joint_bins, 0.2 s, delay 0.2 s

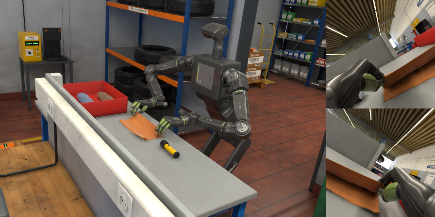R joints 59 50 -104 117 -39 -68 118, 512 -147 890, 71 17 -69, 70 0 72, 0, tips 16 45 122, 22 56 125, 4 55 123, -12 52 122, -28 54 109. L joints 22 42 -61 119 -40 -54 91, 497 112 892, 69 -19 -70, -71 0 -71, 0, tips 15 -43 124, 23 -52 126, 3 -50 125, -12 -47 122, -28 -49 109. Torso joints 429. Base. Camera 1434 1518 1670, -53 -77 -36, -84 54 8

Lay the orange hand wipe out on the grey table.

126 128 126 128 124 126 130 0 128 128 128 128 128 128 128 128 128 128 128 128 128 128 128 124 128 128 127 120 129 133 0 128 128 128 128 128 128 128 128 128 128 128 128 128 128 128 128 128 128 128
